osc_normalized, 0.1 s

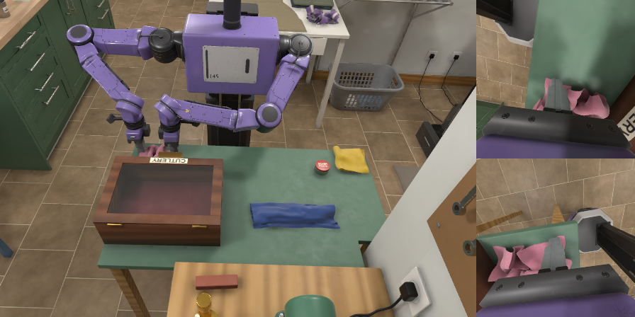R 316 -328 14, 0 0 -100, -100 -1 0, 0. L 325 -202 14, 0 -1 -100, 100 7 0, 0. Base. Camera 1200 9 931, -68 2 -73, -1 100 4

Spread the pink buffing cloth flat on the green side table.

[0.003, 0.005, 0.012, -0.006, -0.011, 0.002, 0.43, -0.003, -0.005, 0.019, 0.000, 0.000, 0.000, 0.47, 0.000, 0.000, 0.000]
